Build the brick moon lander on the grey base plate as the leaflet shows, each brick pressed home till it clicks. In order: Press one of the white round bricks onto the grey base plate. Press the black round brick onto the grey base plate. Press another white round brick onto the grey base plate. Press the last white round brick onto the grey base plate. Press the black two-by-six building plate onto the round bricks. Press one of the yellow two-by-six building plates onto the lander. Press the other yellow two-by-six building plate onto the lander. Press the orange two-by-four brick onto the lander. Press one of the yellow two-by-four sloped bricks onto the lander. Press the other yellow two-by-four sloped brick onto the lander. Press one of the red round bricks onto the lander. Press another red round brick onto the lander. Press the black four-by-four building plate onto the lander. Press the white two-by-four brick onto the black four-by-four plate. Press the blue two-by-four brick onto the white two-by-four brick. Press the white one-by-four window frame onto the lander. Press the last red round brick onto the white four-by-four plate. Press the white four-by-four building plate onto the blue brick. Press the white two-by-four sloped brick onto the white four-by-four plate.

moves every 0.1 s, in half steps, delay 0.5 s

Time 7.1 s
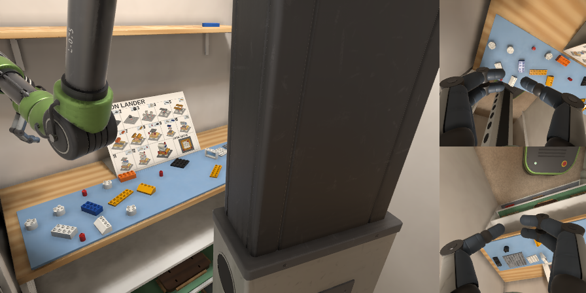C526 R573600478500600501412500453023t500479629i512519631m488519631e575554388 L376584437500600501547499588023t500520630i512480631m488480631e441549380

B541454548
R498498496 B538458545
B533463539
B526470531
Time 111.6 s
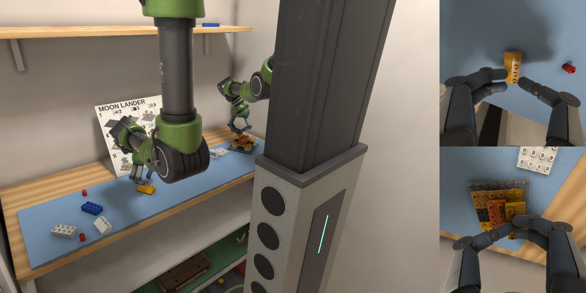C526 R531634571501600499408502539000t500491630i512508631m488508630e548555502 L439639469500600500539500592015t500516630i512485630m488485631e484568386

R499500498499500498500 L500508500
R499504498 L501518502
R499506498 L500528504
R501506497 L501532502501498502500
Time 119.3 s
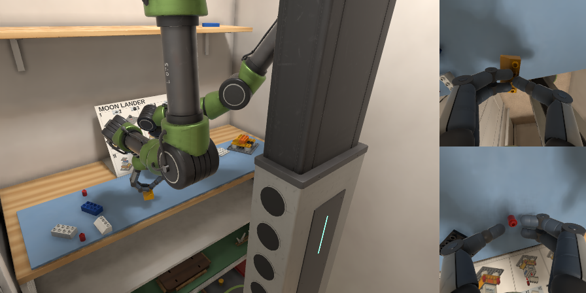C526 R447646497485598490419482443022t500480629i512519631m488519630e518553472 L447635450500600500593500536000t500508630i512492631m488492631e489567381

Rt500504500i500496500m500496500
Rt500505500i500495500m500495500
Rt500505500i500495500
Rt500505500i500495500m500495500
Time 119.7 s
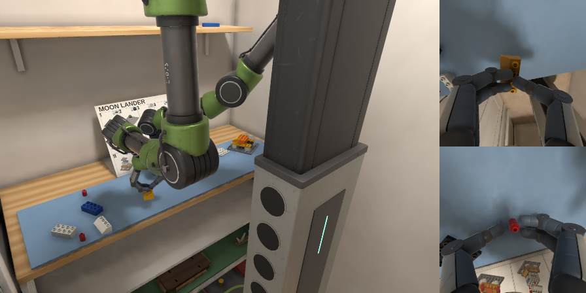C526 R447649497485598490419482443022t500480629i512519631m488519630e516552472 L447635450500600500593500536000t500508630i512492631m488492631e489567381

Rt500505500i500495500m500495500
Rt500505500i500495500m500495500
Rt500499500i500498500m500495500
Rt500502498i500499499m500499499
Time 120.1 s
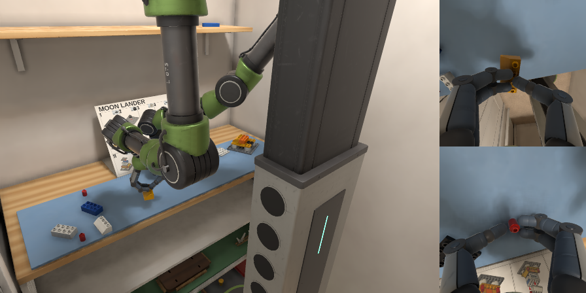C526 R447649497485598490419482443014t500484629i512515631m488515630e516552472 L447635450500600500593500536000t500508630i512492631m488492631e489567381

Rt500504497i500497498m500498498
Rt500507495i500496497m500498497
Rt500506497m500497498
Ri500496498
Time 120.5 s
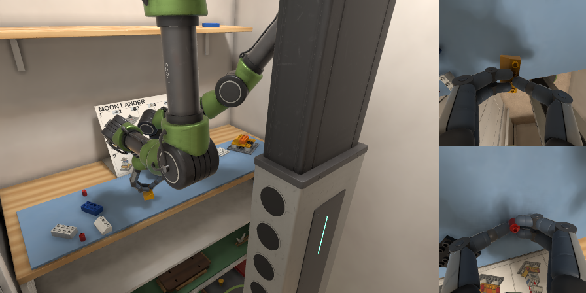C526 R447649497485598490419482443007t500487630i512512631m488511631e516552472 L447635450500600500593500536000t500508630i512492631m488492631e489567381

hold
Rm500496498
hold
hold
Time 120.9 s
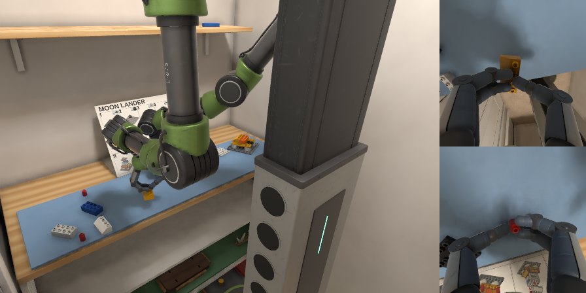C526 R447649497485598490419482443006t500489628i512511630m488511630e516552472 L447635450500600500593500536000t500508630i512492631m488492631e489567381

R508492498500504500500
R514484497500512500500
R532468493500534500500
R548452489502556499500
R556440487501576506500
R553434489501586515500
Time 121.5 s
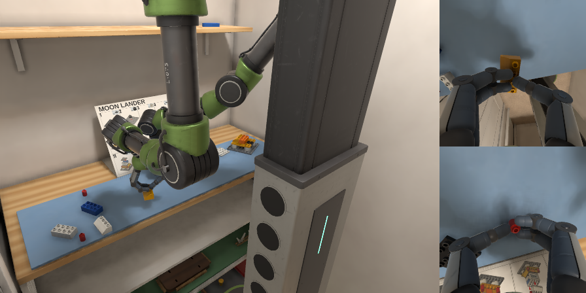C526 R447649497485598490419482444005t500489628i512511630m488511630e516552472 L447635450500600500593500536000t500508630i512492631m488492631e489567381

R542432495500592527500
R531432500500594536500
R530432501496596538500
R533434499490598534500 L503498501
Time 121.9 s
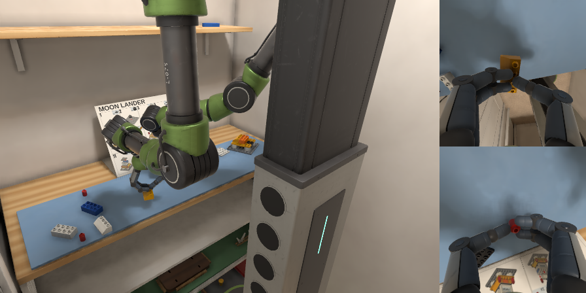C526 R452643496484598494410482461005t500489628i512511630m488511630e522556471 L447635450500600500593500536000t500508630i512492631m488492631e489567381

R545440495482600527500 L504492503500506500500
R555452490476602519500 L508484512501516502500
R573468486470602508500 L513468536504538504500
R590484479467602496500 L521454563512558510500
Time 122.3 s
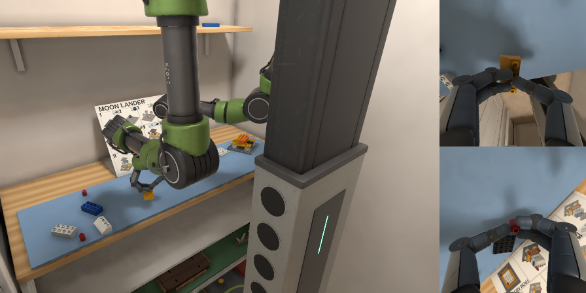C526 R458631495466594509408465516005t500489628i512511630m488511630e543564467 L447635450500600500593500536000t500508630i512492631m488492631e489567381

R607494473464600487500 L526444601522576518500
R622498470462598479500 L530440628531586527500
R632498465464598473500 L537436645538592532500
R642500462465598471500 L542438647540594536500
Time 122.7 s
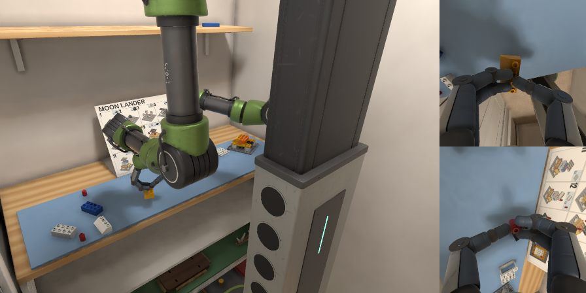C526 R466623495463591519437460567005t500489628i512511630m488511630e556567463 L448633452499600500596500528000t500508630i512492631m488492631e488567382

R640500461471600474500 L546446636536596536500
R630500464477604480500 L547458622530598538500
R614500470484608490500 L548474606522600540500
R599500475489610496500 L548486592516600541500
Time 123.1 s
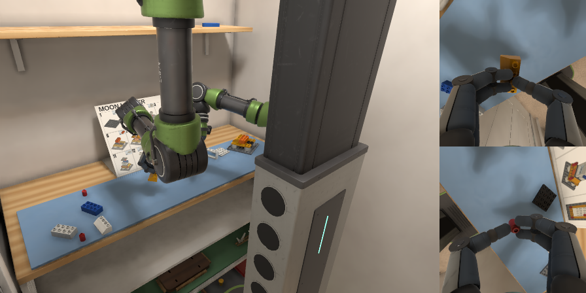C526 R485622490482597516482481596005t500489628i512511630m488511630e568568458 L451623471490598518598513484000t500508630i512492631m488492631e482568388

R590500479494610501500 L548494579510602542500
R586498479495610503500 L548498570504602543500
R584498480497610504500 L548498561496604542500
R581498479497608504500 L549498554491602540500
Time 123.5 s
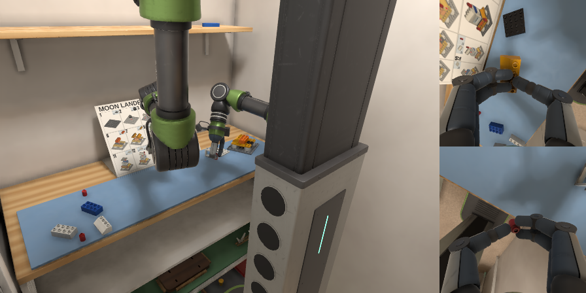C526 R507622484500600505537495593005t500489628i512511630m488511630e583566447 L459616493486590542571539441000t500508630i512492631m488492631e479567398

R574500483500600504500 L550498546484602539500
R563500484500586504500 L553498538479602539500
R546500488501562502500t500504499i500495497 L554498531474602538500
R530498492501540502500 L555496524466600535500
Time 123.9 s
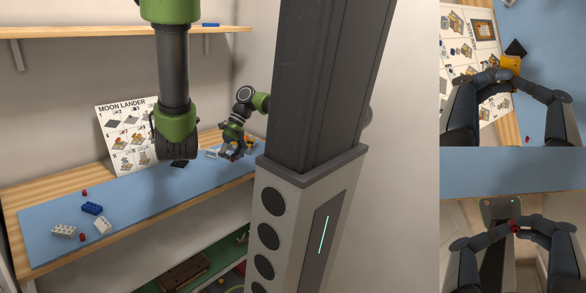C526 R522622481502600500585498553005t500489628i512511630m488511630e596558429 L467615506493586551516552416000t500508630i512492631m488492631e479566407

R514500497502520499500 L558496518458598532500
R506500499 L561496514453596530500
R502500499 L562498512450596525500
L564498515450598521500
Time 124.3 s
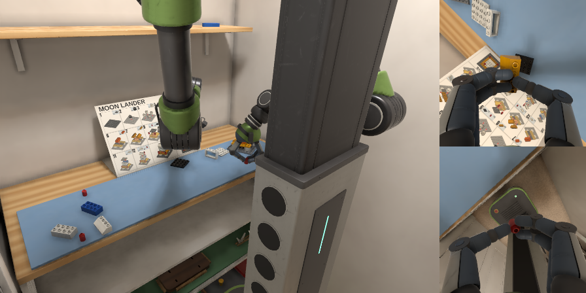C526 R533622479499600499600501504006t500489629i512511630m488511630e602548413 L475615513501590544456540419000t500508630i512492631m488492631e482564417

L564498533463602516500
L563498554479608511500
L556498563489604505500
L547498563496592502500
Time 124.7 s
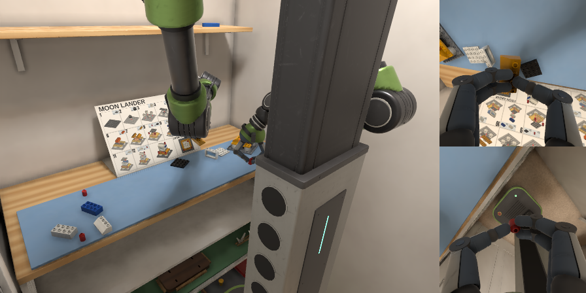C526 R534622479500600500600500495006t500489629i512511630m488511630e603546411 L483615515503597522418515445000t500508630i512492631m488492631e485560425

L535498547500568500500
L521498530502542499500
L511498513502522499500
hold
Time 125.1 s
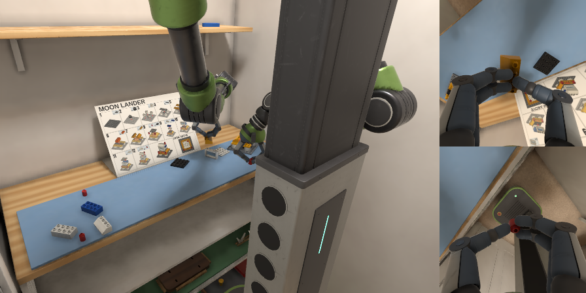C526 R535622479500600500600500496006t500489629i512511630m488511630e603546411 L495615523500600500400500506000t500508630i512492631m488492631e493553437

hold
L499498498
hold
hold
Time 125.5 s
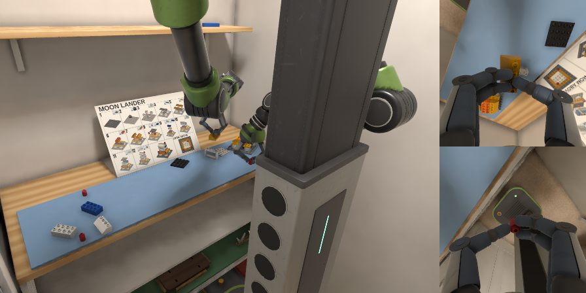C526 R535622479500600500600500496006t500489629i512511630m488511630e603546411 L500615529500600500407500536000t500508630i512492631m488492631e495552440

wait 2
R498498496 L498498496
hold
L497498495
R498500496 L498498496
hold
